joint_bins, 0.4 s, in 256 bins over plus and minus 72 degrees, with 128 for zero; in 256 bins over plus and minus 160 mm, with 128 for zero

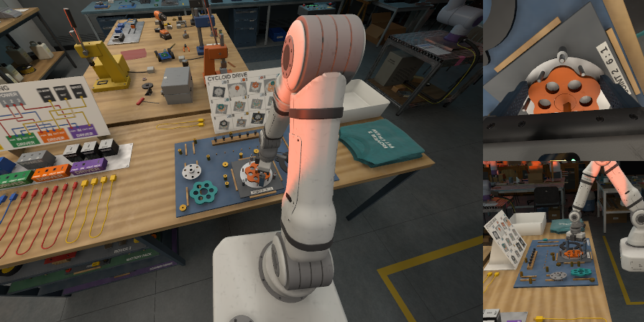R joints 2 27 133 0 20 111, 439 -11 37, 1 0 -100, -93 38 -1, 108. Torso joints 544. Base. Head -6 52. Camera -2 142 708, 61 -7 -79, -11 -99 0

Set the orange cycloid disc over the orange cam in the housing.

128 128 128 128 128 128 255 128 128 128 128 128 128
